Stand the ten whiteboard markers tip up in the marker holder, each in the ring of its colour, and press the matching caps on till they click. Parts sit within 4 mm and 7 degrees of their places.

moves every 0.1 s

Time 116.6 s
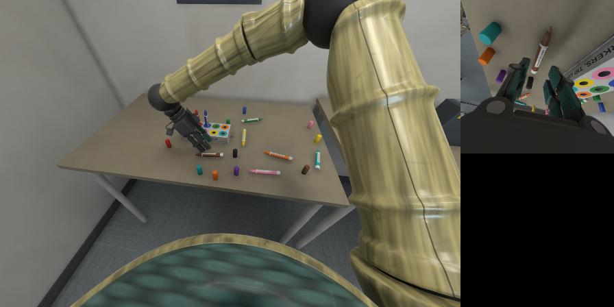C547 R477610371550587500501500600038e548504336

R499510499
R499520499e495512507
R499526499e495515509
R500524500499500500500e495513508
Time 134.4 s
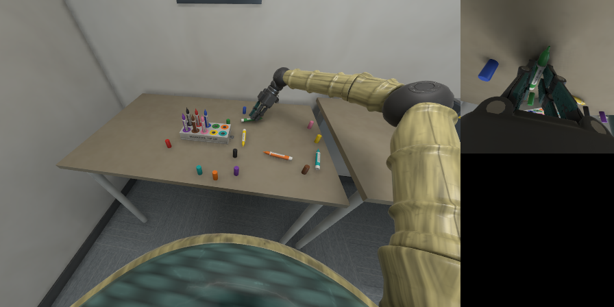C547 R538620441451587490520500402017e620551341

R488472492510493501500
R483467489518486502500e516484487
R480470488524480502500e520488484
R479478488528477501500e520492485
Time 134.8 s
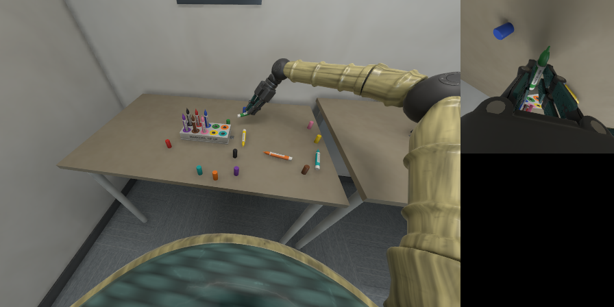C547 R532609437451587502538523410017e626544337

R478483487530476500500e520494485
R477483486531476499500e518494486
R477485486531477497500e514494488
R476487486530478495500e510493490
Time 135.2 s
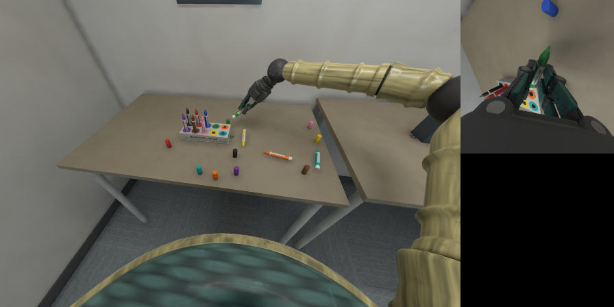C547 R521601430448582526568557454017e633541331

R475489486530478493500e507490491
R475490485531479491500e504487492
R475492485531480490500e501485493
R475492485530480489500e497482495
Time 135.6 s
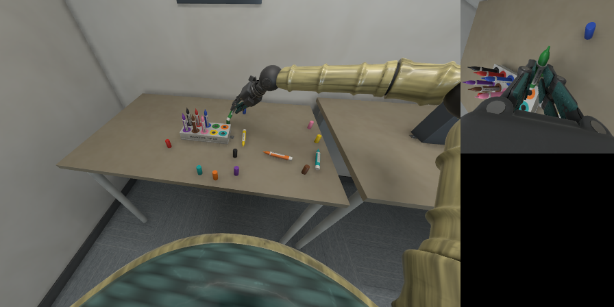C547 R510597424448572545583556505017e635535327

R476493485529481487500e494480496
R475493485530483486500e492482498
R475495485529484486500e494495502
R476496485528485485500e497510507
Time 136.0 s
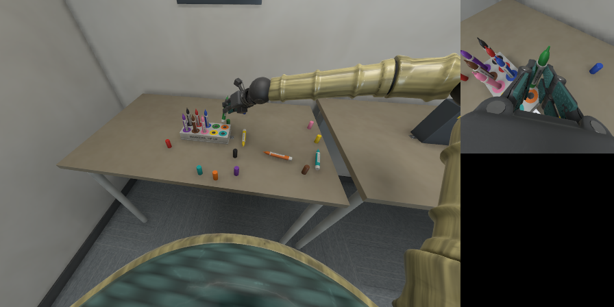C547 R500595417448560561585526546017e632529327

R476499485525488486500e498518510
R472501483521491488500e495523514
R475505485514494492500
R484508490
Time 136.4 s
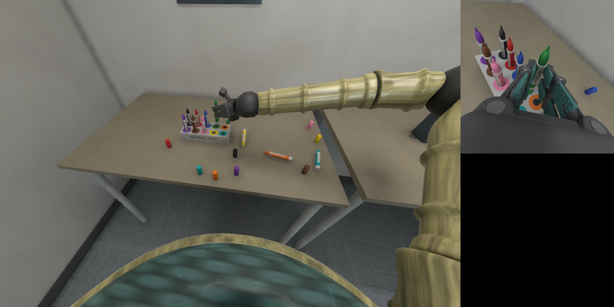C547 R489596411449551569580500560017e629537332

R492507494
hold
R499501500500500500500
hold
hold
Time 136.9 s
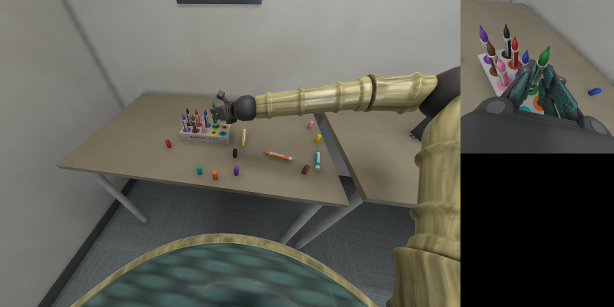C547 R488598410448550569580500560017e628539333

hold
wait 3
R501503500501500500500
R502506500
R501509500
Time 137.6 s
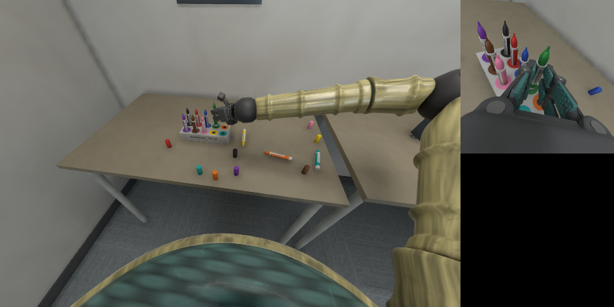C547 R488599410448550570580499560017e629541334

R500512500
R499517500
R500520500
R500517500
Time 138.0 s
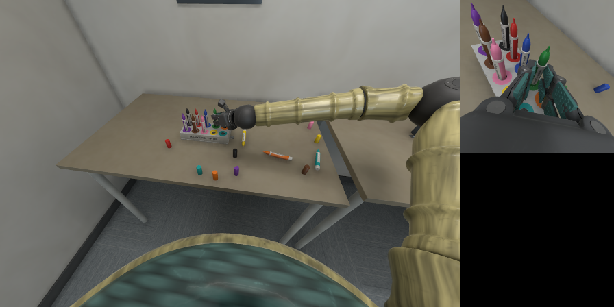C547 R488607410448550570580499560017e629546335

R500512500
R499505500
hold
hold
hold
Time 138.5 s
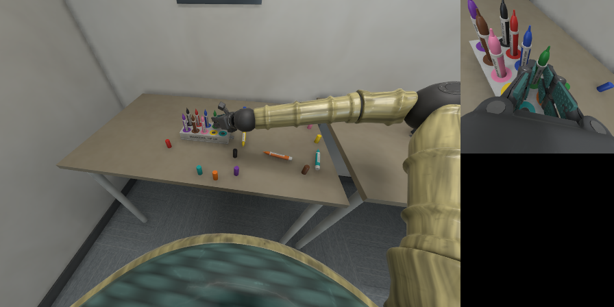C547 R488609410448550570580499560017e629549336

R500501500500500500513
hold
hold
hold
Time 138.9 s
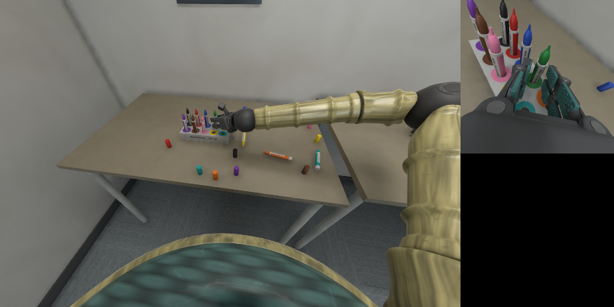C547 R488609410448549570580499560030e629549336

R502496497
R507491491
R517488484498500496500e515486486
R529487477494499488500e518476480
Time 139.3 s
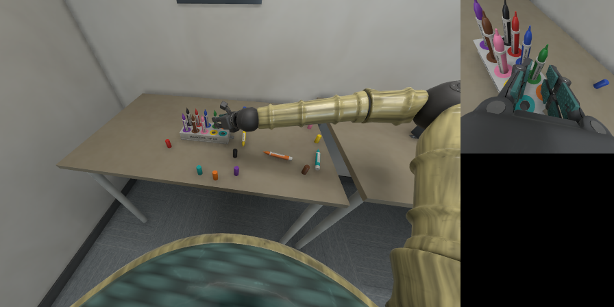C547 R491607407449550570580499560030e632546333

R534490475490498482500e510457477
R532495477487496478500e497441478
R529498481486495476508e487440481
R531499482484495474500e484448485
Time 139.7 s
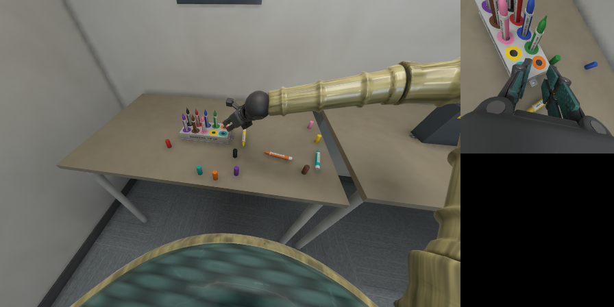C547 R506604397465574557575485565034e634526324

R536500480481494472500e483459489
R539501478479493471500e482468493
R540502477477492471500e481477498
R540502478476491472500e479484504
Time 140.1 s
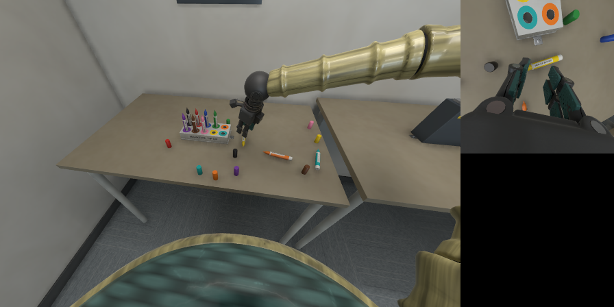C547 R523604388496595531559478577038e627512320

R540503478475491472500e477488508
R540503478475491473500e476491510
R540504478474491474500e475494512
R539507479477492478500e482499511
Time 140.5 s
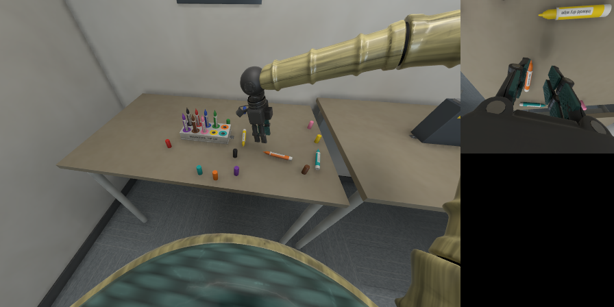C547 R540606379531595498541489591038e619509323

R538510480482495484500e493502506
R529511484489497490500e501504502
R518511490495499495500
R508509495
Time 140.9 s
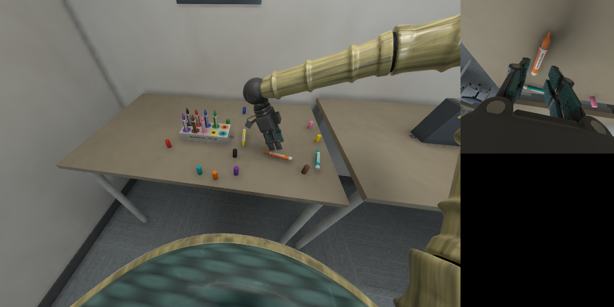C547 R552610372546587484535499594038e619510324

hold
hold
hold
hold
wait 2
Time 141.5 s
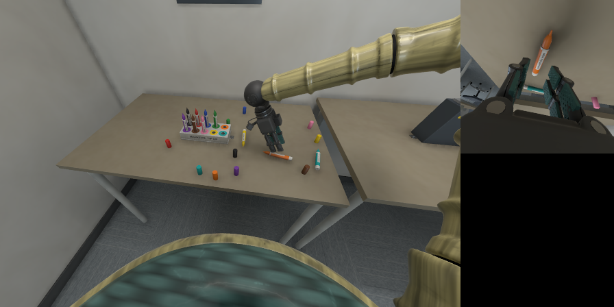C547 R553611372547587483535499594038e619510324

R500509501500499500500
R501518502
R501522501e499512509
R500521500499500500500e499512509
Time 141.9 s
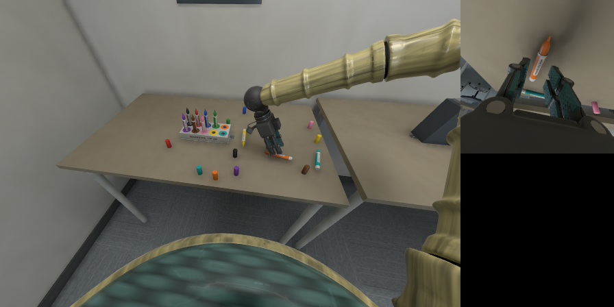C547 R554618372547587483534499594038e618513326

R500516500e499509506
R500510500500500500462e499505503
Re500502501
hold
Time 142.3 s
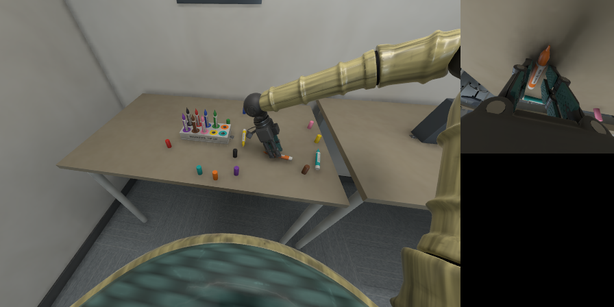C547 R554622372547587483534500594017e618516328

R499500500
R499499500
R497492502
R493483505501500501500
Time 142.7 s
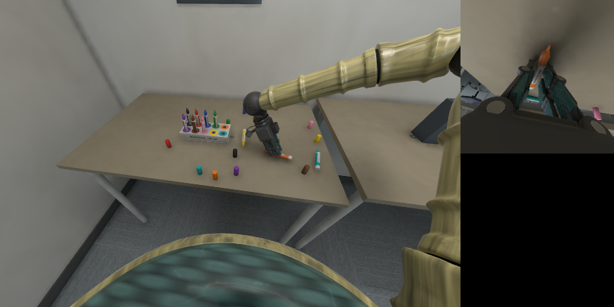C547 R553620373547587483534500594017e617515328

R482476511507502506500e501490493
R472474518514504512500e508491490
R469477521520507518500e518494485
R468480522524508522500e526498481
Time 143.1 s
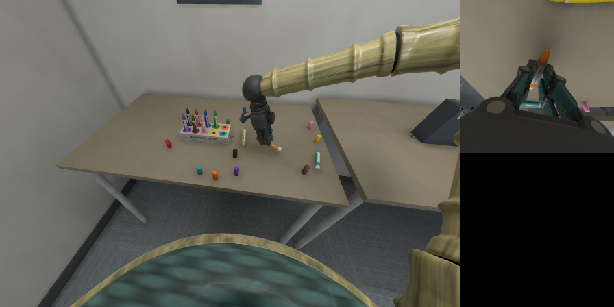C547 R541610380528596501543487589017e620511324

R468483521525509525500e530502480
R467483522525509527500e530507482
R466484523524509528500e529511485
R466485523522509529500e527515489
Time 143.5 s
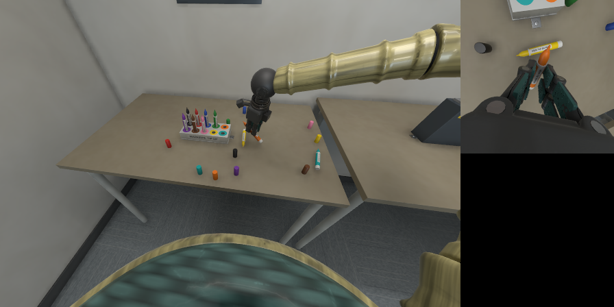C547 R527603390493594534561477576017e631513317

R466484523521508531500e525520493
R466485522521507531500e524526497
R467487521519506530500e520535504
R468490520517505529500e519547510
